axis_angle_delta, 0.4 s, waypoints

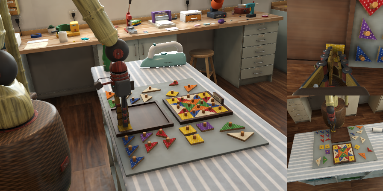R 407 133 50, -1 -1 -100, 51 -86 0, 8. Base. Camera 684 -797 597, -19 89 -42, 98 17 -7

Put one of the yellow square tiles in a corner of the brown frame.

position: -0.2 -0.4 -0.3; rotation: 1.00 -0.04 0.02 0.5; gripper: 2.3
base: 0.0 0.0 0.0
